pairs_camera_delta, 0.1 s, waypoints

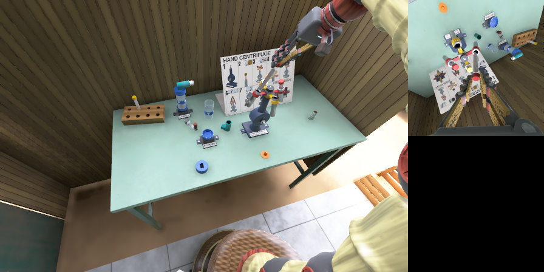R 265 -263 599, -28 16 94, -94 -22 -24, 19. Base. Camera 717, 0 -58 -81

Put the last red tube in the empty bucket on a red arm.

position x=-7 y=+11 z=+7 rotation rx=-0.2 ry=+0.2 rz=-0.5 grip=-6 | base forward=+0 left=+0 turn_left=+0.0
